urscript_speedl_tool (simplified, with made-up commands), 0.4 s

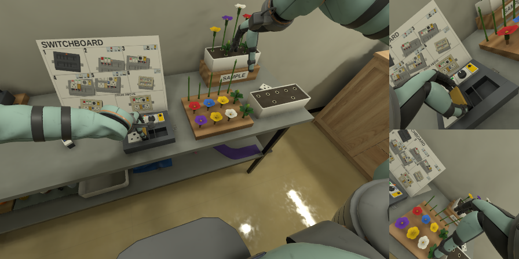R 135 227 409, 0 100 0, -30 0 95, 81, tips 13 -10 103, 18 89 104, 3 90 105. L -169 482 349, 18 98 6, 31 0 -95, 40, tips 12 -12 104, 17 -64 105, 3 -64 105. Base. Camera 553, 3 80 59, 100 -4 0

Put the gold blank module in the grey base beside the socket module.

right: speedl(in_tool([0.000, 0.000, 0.000, 0.00, 0.00, 0.00]), a=5)
right: rq_move(0)
right: set_thumb([0.000, 0.000, 0.000])
right: set_index([0.000, 0.000, 0.000])
right: set_middle([0.000, 0.000, 0.000])
left: speedl(in_tool([0.001, -0.001, 0.010, 0.00, 0.00, 0.00]), a=5)
left: rq_move(175)
left: set_thumb([0.000, 0.000, 0.000])
left: set_index([0.000, 0.000, 0.000])
left: set_middle([0.000, 0.000, 0.000])
set_base([0.000, 0.000, 0.000])
